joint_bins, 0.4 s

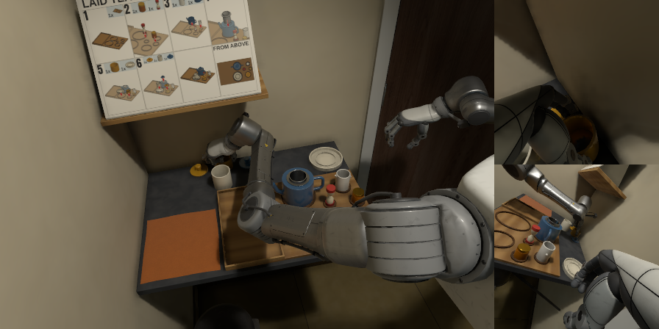R joints 34 56 -42 127 60 -54 7, 565 -142 1007, 9 15 -99, 52 84 17, 40, tips 14 23 134, 25 79 135, 6 79 135, -11 79 131. L joints 44 29 -30 61 6 -76 105, 821 405 919, 33 -10 -94, -30 -95 0, 61, tips 12 -11 134, 26 -87 135, 7 -90 135, -11 -44 68. Torso joints 815. Base. Camera -147 487 1744, 73 -13 -67, -27 -96 -11

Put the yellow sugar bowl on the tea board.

128 128 128 128 128 128 128 98 128 128 128 128 128 128 128 128 128 128 128 128 128 128 128 130 128 127 128 113 128 128 128 128 129 128 128 128 128 128 127 125 128 128 128 128
